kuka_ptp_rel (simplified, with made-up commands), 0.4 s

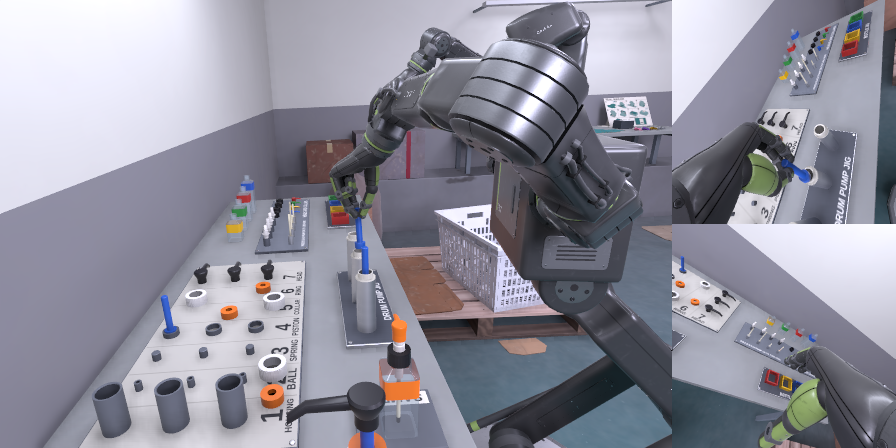R joints 21 118 23 113 116 -84 31, 328 -345 334, 0 0 -100, 100 0 0, 96, tips 15 -12 123, 21 106 124, 4 106 125, -13 107 122, -28 104 102. L joints 133 47 -106 126 95 -62 51, 391 93 195, 0 1 -100, -86 51 1, 0, tips 15 -40 123, 24 -58 126, 6 -49 124, -10 -43 56, -22 -42 51. Torso joints 341. Base. Camera 313 822 413, 16 -94 -31, -99 -15 -4

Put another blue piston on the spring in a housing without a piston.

R: PTP_REL {A1 0.01, A2 -0.06, A3 -0.04, A4 -0.03, A5 -0.04, A6 -0.02, A7 -0.05}
L: PTP_REL {A1 -2.24, A2 5.85, A3 -0.23, A4 4.32, A5 -5.53, A6 5.54, A7 2.77}
L: SET_thumb({thumb_x 1.3, thumb_y -1.1, thumb_z -0.4})
L: SET_middle({middle_x 0.2, middle_y -1.7, middle_z 0.4})
